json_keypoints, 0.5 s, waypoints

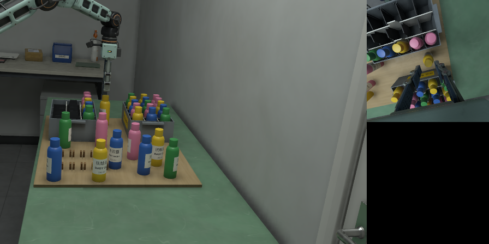R 558 352 193, 0 0 -100, -1 100 0, 44. Base. Camera 425 -1547 609, 24 93 -28, 97 -22 11
{"arm": {"points": [559.0, 352.7, 312.9, 558.8, 320.3, 193.0, 558.1, 384.4, 192.9]}, "base": [0.0, 0.0, 0.000]}

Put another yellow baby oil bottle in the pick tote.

{"arm": {"points": [559.1, 353.5, 268.1, 559.8, 321.8, 148.1, 558.5, 385.9, 148.2]}, "base": [0.1, 0.0, 0.000]}
